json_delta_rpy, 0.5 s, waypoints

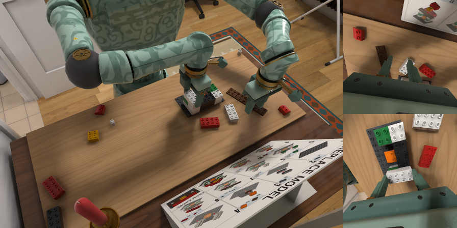R 468 15 860, 0 0 -100, 100 -1 0, 62. L 610 161 871, 0 0 -100, -1 -100 0, 39. Base. Camera 864 -292 1470, -50 28 -82, 49 87 0

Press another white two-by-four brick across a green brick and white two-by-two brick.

{"right": {"position": {"x": 0.1, "y": -0.4, "z": -4.1}, "rotation": {"roll": -0.1, "pitch": 0.3, "yaw": 0.0}, "grip": 0.48}, "left": {"position": {"x": 1.4, "y": 0.0, "z": -1.5}, "rotation": {"roll": 0.0, "pitch": 0.1, "yaw": 0.0}}, "base": {"forward": -0.1, "left": 0.1, "turn_left": 0.0}}
